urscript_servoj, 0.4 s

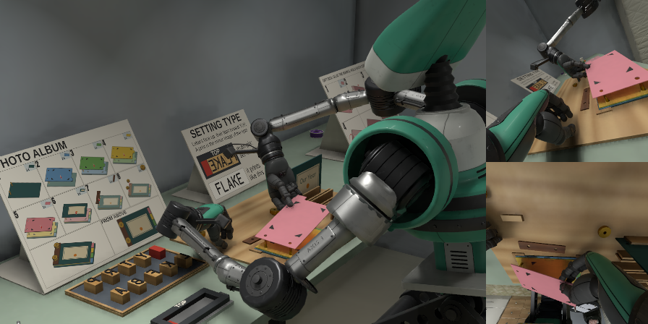R joints 106 28 -116 67 139 -94 70, 464 -93 856, -81 54 -22, 7 -28 -96, 0, tips 16 40 123, 24 52 125, 7 52 125, -10 42 56, -22 41 51. L joints 43 31 -29 82 101 -69 -60, 540 71 806, -4 -51 -86, -25 84 -49, 12, tips 15 -34 124, 21 -61 126, 4 -61 125, -12 -61 122, -28 -64 109. Torso joints 187. Base. Camera -425 1378 1522, 55 -78 -31, -82 -57 0
servoj([1.8481, 0.4895, -2.0322, 1.1608, 2.4177, -1.6352, 1.2155]) # right
rq_move(255) # right
set_thumb([0.016, 0.040, 0.123]) # right
set_index([0.024, 0.052, 0.125]) # right
set_middle([0.007, 0.052, 0.125]) # right
set_ring([-0.010, 0.042, 0.056]) # right
set_little([-0.022, 0.041, 0.051]) # right
servoj([0.7457, 0.5326, -0.5027, 1.4398, 1.7542, -1.1963, -1.0431]) # left
rq_move(224) # left
set_thumb([0.015, -0.034, 0.124]) # left
set_index([0.021, -0.061, 0.126]) # left
set_middle([0.004, -0.061, 0.125]) # left
set_ring([-0.012, -0.061, 0.122]) # left
set_little([-0.028, -0.064, 0.109]) # left
set_torso([0.187])
set_base([0.000, 0.000, 0.0000])

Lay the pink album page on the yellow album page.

servoj([1.8327, 0.4846, -2.0274, 1.1414, 2.4216, -1.6378, 1.1994]) # right
set_thumb([0.018, 0.060, 0.115]) # right
set_index([0.022, 0.043, 0.121]) # right
set_middle([0.005, 0.042, 0.119]) # right
set_ring([-0.010, 0.042, 0.057]) # right
set_little([-0.021, 0.041, 0.052]) # right
servoj([0.7410, 0.5276, -0.5063, 1.4232, 1.7512, -1.1967, -1.0560]) # left
rq_move(169) # left
set_thumb([0.012, -0.013, 0.127]) # left
set_middle([0.004, -0.061, 0.126]) # left
